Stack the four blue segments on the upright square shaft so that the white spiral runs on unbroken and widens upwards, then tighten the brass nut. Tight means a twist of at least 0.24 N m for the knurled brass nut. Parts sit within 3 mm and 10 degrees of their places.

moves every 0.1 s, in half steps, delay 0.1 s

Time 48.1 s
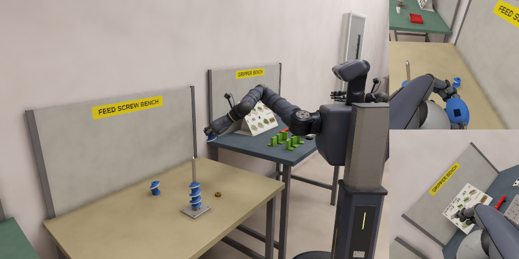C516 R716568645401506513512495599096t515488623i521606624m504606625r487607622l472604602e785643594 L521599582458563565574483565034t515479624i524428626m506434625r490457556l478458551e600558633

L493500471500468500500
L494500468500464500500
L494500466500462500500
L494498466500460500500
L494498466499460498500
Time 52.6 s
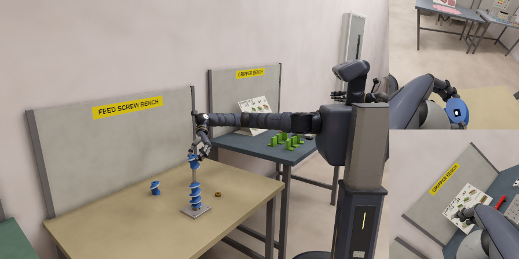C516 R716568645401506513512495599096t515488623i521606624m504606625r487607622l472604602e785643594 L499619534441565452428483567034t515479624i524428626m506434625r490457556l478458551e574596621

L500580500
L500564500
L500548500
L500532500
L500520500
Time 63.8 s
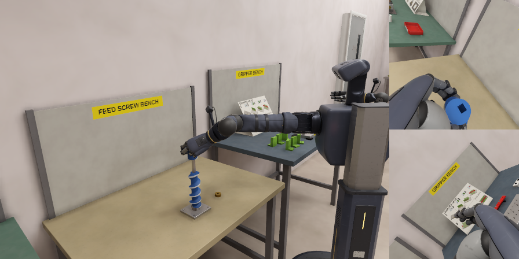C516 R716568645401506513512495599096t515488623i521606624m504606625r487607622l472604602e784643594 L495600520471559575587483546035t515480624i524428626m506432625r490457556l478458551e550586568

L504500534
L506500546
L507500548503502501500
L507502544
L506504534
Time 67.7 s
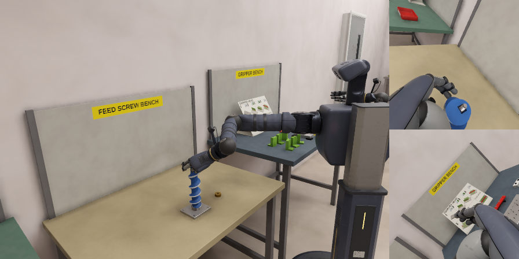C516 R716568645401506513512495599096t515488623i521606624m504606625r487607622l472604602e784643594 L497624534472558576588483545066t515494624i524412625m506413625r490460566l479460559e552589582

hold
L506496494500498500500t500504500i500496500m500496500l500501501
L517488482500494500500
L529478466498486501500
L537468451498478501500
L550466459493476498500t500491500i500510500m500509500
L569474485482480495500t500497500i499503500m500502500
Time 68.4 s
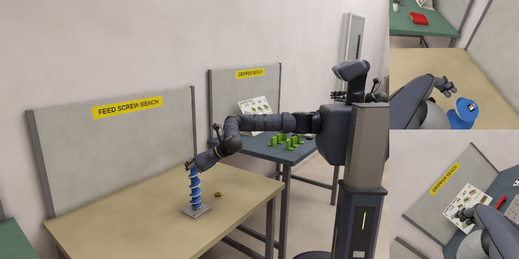C516 R716568645401506513512495599096t515488623i521606624m504606625r487607622l472604602e784643594 L503619525462559571581484556074t515498624i524409625m506409625r490460566l479461560e552589582

L581484517473486494500t501492500i499504500m500504500r500500498l500499498
L585492538468494491500t500496500i500506500m500505500r499500500l501500500
L581506552465498488500i500506500m500505500r500500501e534532584
L570522556464500486500t500496500i500506500m500505500r500500501l500500501e545542591
L553540561467500483500t500498500i500501500m500501500
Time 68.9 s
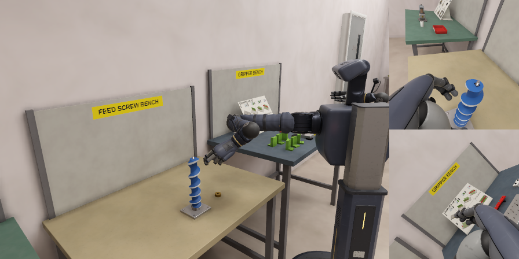C516 R716568645401506513512495599096t515488623i521606624m504606625r487607622l472604602e785643595 L524618531461578549575495567055t515489624i524419625m506418625r490460566l479461560e559596601

L537560566469500480500t500493500i500503500m500503500r500500498l500500499
L525576568471500480500t500499500i500501500m500501500r500499500l501500500
L512582565473498479500t500496500i500503500m500503500r500500499l500500499
L503586562474498479500t500501500i500499500m500501500r500500501l500500501
L496590560477498480500t500501500e604546564
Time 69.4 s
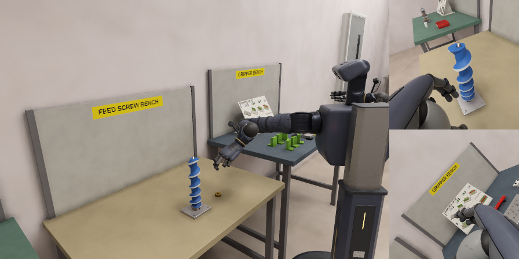C516 R716568645401506513512495599096t515488623i521606624m504606625r487607622l472604602e784643594 L532636547476594525573501568048t515484624i524422625m506421625r490460565l479461559e583607627

L491590559479496479500m500499500e597542547
L489590558479496481500e584532535
L486588555481498481500
L484584551482498483500
L486572542485498486500
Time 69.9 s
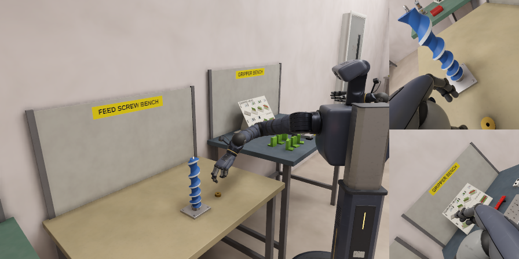C516 R717568645401506513512495599096t515488623i521606624m504606625r487607622l472604602e784643595 L530660562493600507572500570050t515486624i524421625m506420625r490460566l479461560e603615635

L491554532490498488500
L496532520494498494500
L499512509
hold
hold
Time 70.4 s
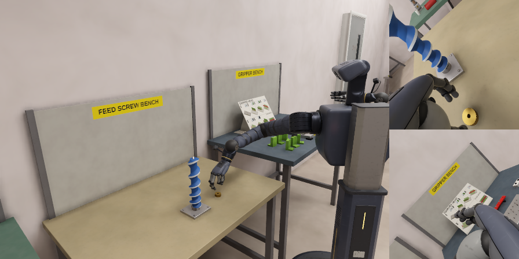C516 R716568645401506513512495599096t515488623i521606624m504606625r487607622l472604602e785643594 L528670568500600500571500571050t515486624i524421625m506420625r490460566l479461560e606616636

L499500498
hold
L499500498
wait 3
L500520500
L501540502
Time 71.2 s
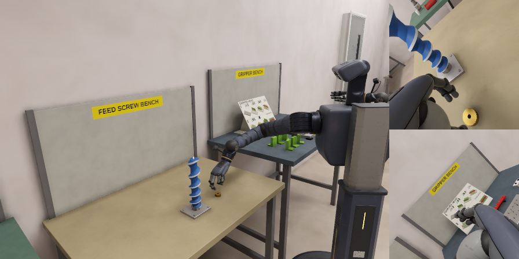C516 R716568645401506513512495599096t515488623i521606624m504606625r487607622l472604602e784643594 L528672567500600500571500571050t515486624i524421625m506420625r490460566l479461560e606617636

L501548504
L499544504
L501536502
L500526500
L502514499
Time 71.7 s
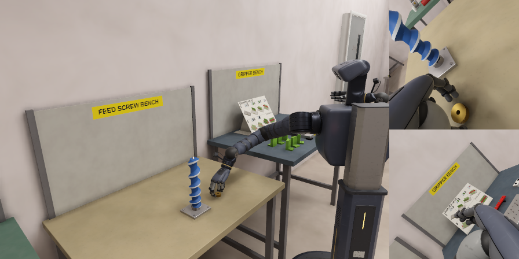C516 R716568645401506513512495599096t515488623i521606624m504606625r487607622l472604602e784643594 L528682568500600500571500571050t515486624i524421625m506420625r490460566l479461560e607621634

hold
L500500500
Lt500496500i500504500m500504500
Lt500488500i500512500m500512500
L500500500t500488500
Lt500489500i500512500m500512500
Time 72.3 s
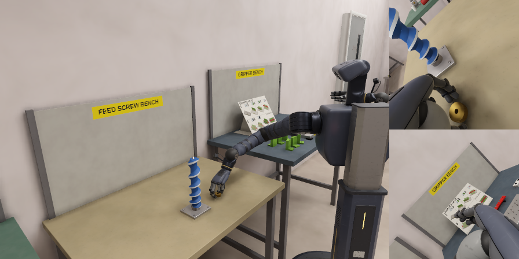C516 R716568645401506513512495599096t515488623i521606624m504606625r487607622l472604602e785643594 L528683568500600500571500571036t515479625i524428625m506428625r490460566l479461560e607622634

Lt500500499i500499500m500499500
Lt501496498i500501499m500500499r500500499l500500498
Lt501490497i499503498m500502498r500500497l501500497
Lt501488497i499505499m500505498
Lt501490498r500500497l501499497
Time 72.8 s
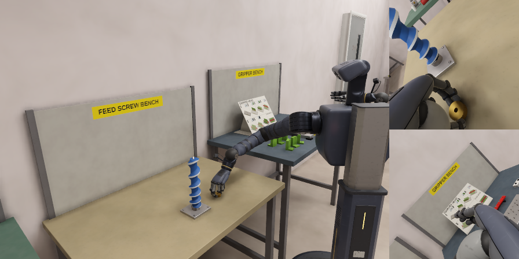C516 R716568645401506513512495599096t515488623i521606624m504606625r487607622l472604602e785643594 L528683568500600500571500571028t515474624i524431625m506431625r490460564l479461558e607622634

Lt501489498i499507499m500506499r500500497
Li499508499r500500497l501500498
Li499508498m500506498r500500497l500500498
Lt501488497m500506498r500500497l500500498
hold
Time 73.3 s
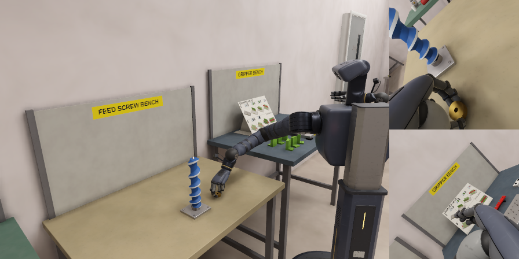C516 R716568645401506513512495599096t515488623i521606624m504606625r487607622l472604602e784643594 L528683568500600500571500571027t515474624i523432625m506433625r490460560l479460554e607622634

Lr500499497l500499498
hold
L501498502
Lr499499499l500499499
hold
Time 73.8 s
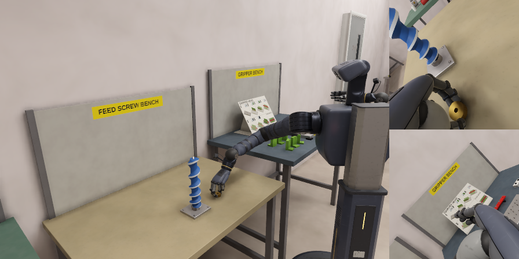C516 R716568645401506513512495599096t515488623i521606624m504606625r487607622l472604602e784643594 L528683568500600500571500571027t515474624i523432625m506433625r490459557l478459552e608622634

hold
R500496500 L500496500r500498499
R500486500e500486500 L500486500e500486500
R500472500e501472497 L500470500e499470498
R501458497e502458499 L500456500e500458500
R501448497e502450508 L499446498e498454501
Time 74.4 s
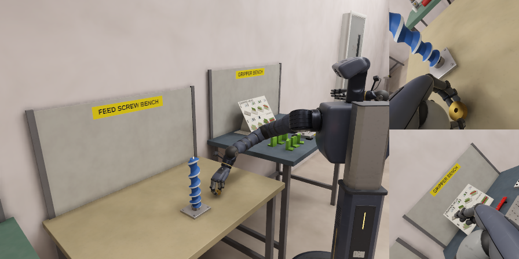C516 R716563645401506513512495599096t515488623i521606624m504606625r487607622l472604602e785637595 L528677568500600500571500571027t515474624i523432625m506433625r490457556l478458551e608616634

R500448500e500450508 L500448500e499454503
R501456502e501456502 L500454500e498456501
R500460500e499460498 L502460499e500458500
R499460498e499460498 L502460499e500460500
R499458498e500458500 L502458499e500460500
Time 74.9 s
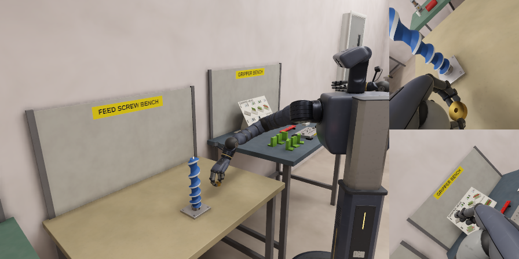C516 R716550645401506513512495599096t515488623i521606624m504606625r487607622l472604602e785625596 L528665568500600500571500571027t515474624i523432625m506433625r490457556l478458551e607604635

R502460499e499460498 L500460500e500460500
R502460499e499460498 L500458500e497458499
R500460500e499460498 L500460500e497458499
R500462500e499462496 L500462500e499460498
R500474500e497472490 L500474500e501468497
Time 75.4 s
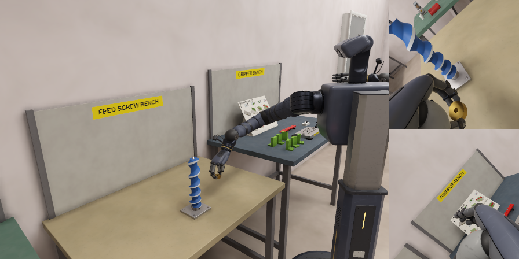C516 R716540645401506513512495599096t515488623i521606624m504606625r487607622l472604602e785614595 L528654568500600500571500571027t515474624i523432625m506433625r490457556l478458551e607593634

L500488500e499484498
Le499498498
Lt500488497
hold
R502498499
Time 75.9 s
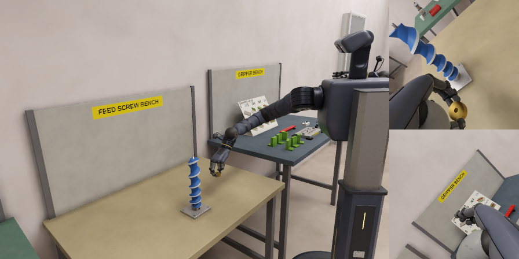C516 R716539645401506513512495599096t515488623i521606624m504606625r487607622l472604602e784613594 L528653568500600500571500571027t515474624i523432625m506433625r490457556l478458551e608592634

L500494500
L499476498
L497456499500498500500
L489436499500492500500
L477424501500486500500
